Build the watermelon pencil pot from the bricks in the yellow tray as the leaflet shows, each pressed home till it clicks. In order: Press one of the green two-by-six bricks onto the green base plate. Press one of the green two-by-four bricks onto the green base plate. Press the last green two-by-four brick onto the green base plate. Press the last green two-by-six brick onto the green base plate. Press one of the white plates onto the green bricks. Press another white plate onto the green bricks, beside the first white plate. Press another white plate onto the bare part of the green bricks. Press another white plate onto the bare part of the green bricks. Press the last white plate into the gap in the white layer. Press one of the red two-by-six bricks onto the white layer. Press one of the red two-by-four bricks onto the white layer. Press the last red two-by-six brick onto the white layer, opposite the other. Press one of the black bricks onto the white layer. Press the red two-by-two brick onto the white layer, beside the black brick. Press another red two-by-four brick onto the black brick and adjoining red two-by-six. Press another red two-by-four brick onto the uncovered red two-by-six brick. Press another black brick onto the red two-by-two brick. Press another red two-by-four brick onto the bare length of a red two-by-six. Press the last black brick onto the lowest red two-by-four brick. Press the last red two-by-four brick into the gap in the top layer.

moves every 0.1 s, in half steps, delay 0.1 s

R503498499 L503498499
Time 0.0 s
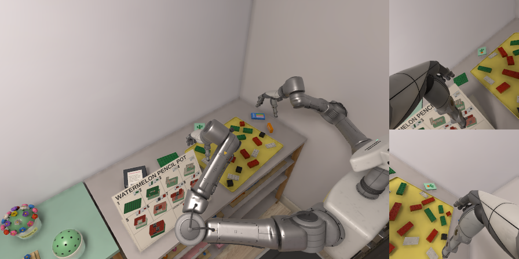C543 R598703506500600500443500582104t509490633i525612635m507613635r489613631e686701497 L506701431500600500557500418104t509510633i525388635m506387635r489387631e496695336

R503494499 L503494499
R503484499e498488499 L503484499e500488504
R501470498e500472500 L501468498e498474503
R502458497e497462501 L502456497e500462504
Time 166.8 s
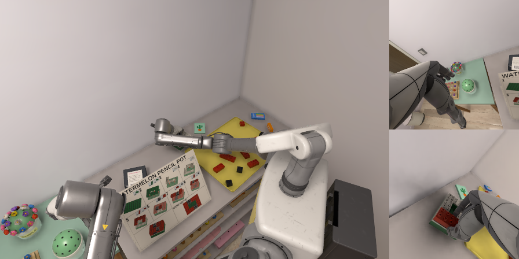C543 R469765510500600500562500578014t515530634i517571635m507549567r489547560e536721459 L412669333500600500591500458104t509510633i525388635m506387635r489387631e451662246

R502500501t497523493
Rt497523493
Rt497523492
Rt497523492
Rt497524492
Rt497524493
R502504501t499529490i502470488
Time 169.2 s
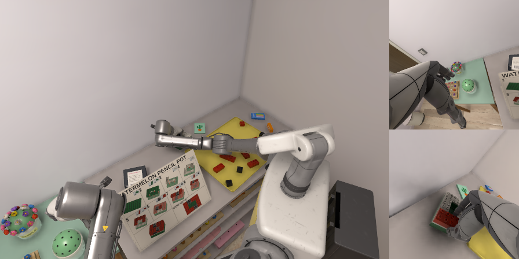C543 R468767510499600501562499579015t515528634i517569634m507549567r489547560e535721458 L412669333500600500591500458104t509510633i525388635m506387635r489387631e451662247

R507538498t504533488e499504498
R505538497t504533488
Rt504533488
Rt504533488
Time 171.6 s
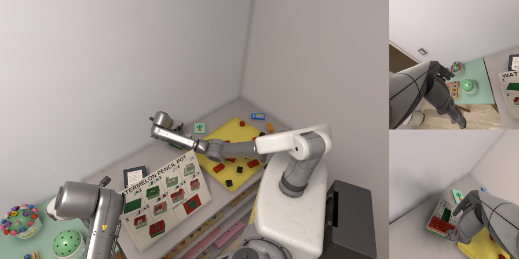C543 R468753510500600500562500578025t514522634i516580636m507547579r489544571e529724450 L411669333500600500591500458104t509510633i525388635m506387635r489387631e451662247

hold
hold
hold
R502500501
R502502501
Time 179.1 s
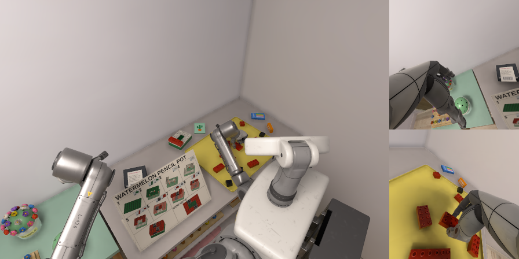C543 R560759495500600500576500565014t515528634i517570635m507547571r489544563e568756409 L403669362500600500579500438104t509510633i525388635m506387635r489387631e422662269

R435494520500462502500t502524493m500501498r500501498
R435494520500462502500t502524493m500501498e505494522
R435494522500460502500t502524493m500501499r499502499e509494526
R435496522500460502500t502524493e497492522
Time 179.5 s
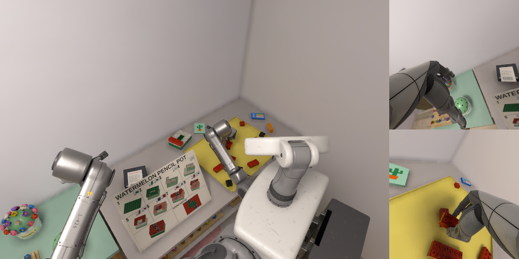C543 R546758499501600500554500584015t515528634i517570635m507548568r489546560e567755413 L403669362500600500579500438104t509510633i525388635m506387635r489387631e422662269

R435494522502462502500t502524493e491490520
R435494520500462502500t502524493e491490522
R435494520500462502500t502524493
R433494522500462504500t502524493
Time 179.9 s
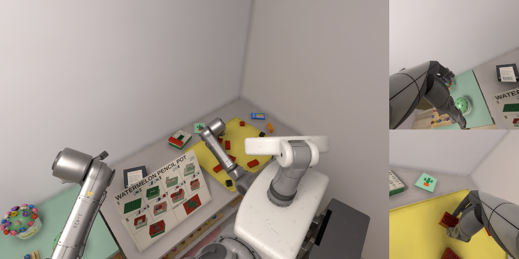C543 R531757504501600499527500596015t515528634i517570635m507548568r488547560e566753418 L403669362500600500579500438104t509510633i525388635m506387635r489387631e422662269

R435496522500462504500t502524493
R433494522502460502500t502524493e511484544
R435494522502460502500t502524493e517482550
R437494522500462502500t502524493e501480542
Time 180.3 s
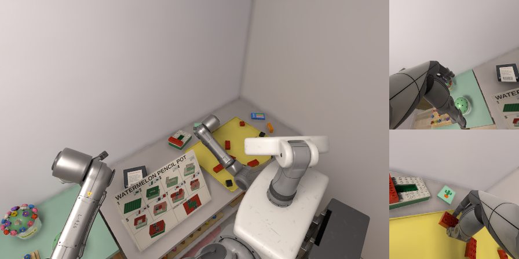C543 R516756509501600500498500600015t515528634i517570635m507548568r488547560e565750425 L403669362500600500579500438104t509510633i525388635m506387635r489387631e422662269

R435492522500462502500t502524493e489478538
R435494520500462504500t502524493
R435494522500462504500t502524493
R435494522500462502500t502524493
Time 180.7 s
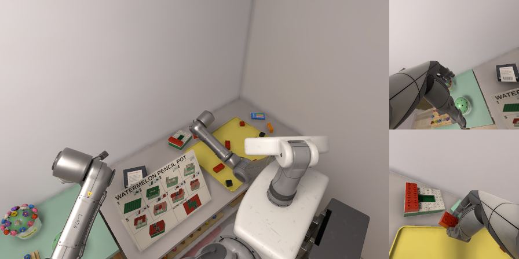C543 R501755514501600500469501595015t515528634i517570635m507548568r488547560e564745434 L403669362500600500579500438104t509510633i525388635m506387635r489387631e422662269

R435492522500462502500t502524493
R435492522500462504500t502524493
R435492522500462504500t502524493
R433492520500460502500t502524493
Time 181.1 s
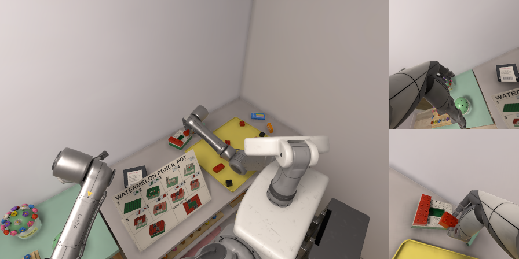C543 R487754519501600500443501582015t515528634i517570635m507548568r488547560e559738442 L404669362500600500579500438104t509510633i525388635m506387635r489387631e422662269

R435494520500462502500t502524493
R441502521500464504500t502524493
R448510519500468504500t502524493
R466518511502480502500t502524493
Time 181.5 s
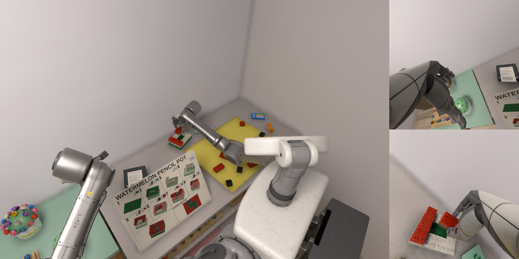C543 R472754524501600499422501563015t515528634i517570635m507548568r488547560e553728450 L403669362500600500579500438104t509510633i525388635m506387635r489387631e422662269

R486522506502490502500t502524493
R498516500t502524493
Rt502524493
Rt502524493
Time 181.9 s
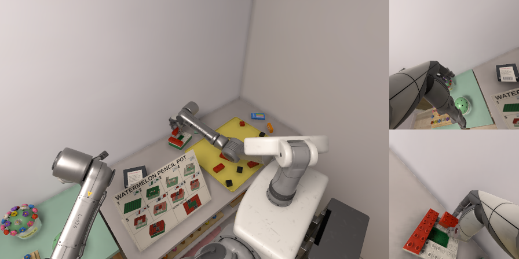C543 R469758525500600500418500557015t515528634i517570635m507548568r488547560e550725451 L404669362500600500579500438104t509510633i525388635m506387635r489387631e422662269

Rt502524493
Rt502524493
Rt502524493
R500498498t502524493
R496502498500496500500t502524493
R494506496498494498500t502524493
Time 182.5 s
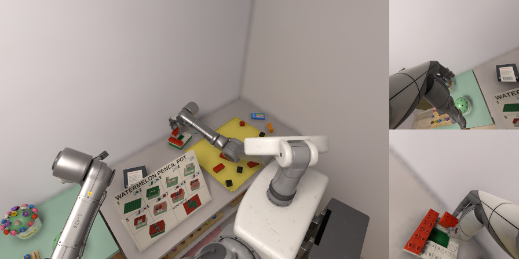C543 R468758525500600500418500557015t515528634i517570635m507548568r488547560e550725451 L404669362500600500579500438104t509510633i525388635m506387635r489387631e422662269

R496508496t502524493
R500508498500498500500t502524493
R502510498t502524493
R502516498t502524493
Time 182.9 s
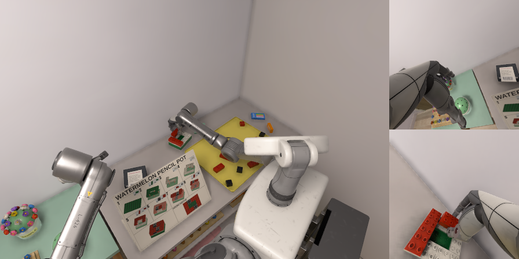C543 R467761525501600499416501554015t515528634i517570635m507548568r488547560e549725451 L403669362500600500579500438104t509510633i525388635m506387635r489387631e422662269

R500516496t502524493
R500514496t502524493
R500510496t502524493
R502506496t502524493
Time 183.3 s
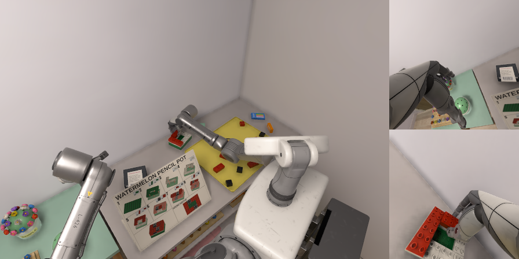C543 R467764524501600499416501554015t515528634i517570635m507548568r488547560e549725451 L404669362500600500579500438104t509510633i525388635m506387635r489387631e422662269

Rt502524493
Rt502524493
Rt502524493
Rt502524493
Rt502524493
Rt502524493
Rt502524493
Rt502524493
Rt502524493
Rt502524493
R504498498t502524493
R504496498t502524493
R504498500t502524493
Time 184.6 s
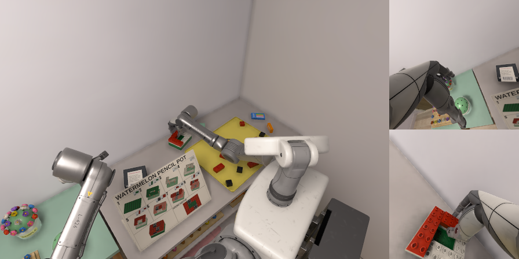C543 R467765524501600499416501554015t515528634i517570635m507548568r488547560e549726450 L404669362500600500579500438104t509510633i525388635m506387635r489387631e422662269

R504500500t502524493
R504502498t502524493
Rt502524493
Rt502524493
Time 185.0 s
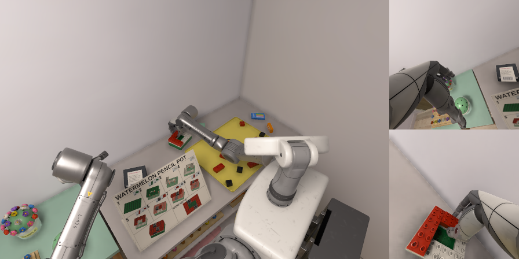C543 R467765524501600500416501554015t515528634i517570635m507548568r488547560e550726450 L404669362500600500579500438104t509510633i525388635m506387635r489387631e422662269

Rt502524493
Rt502524493
Rt502524493
Rt502524493
Rt502524493
Rt502524493
Rt503527491i504474490
R504506500t503530490i504472489
R504512500t503530489i504471488
R504518500t503530489
R502522498t503530489
R502526498t503529490i494471488
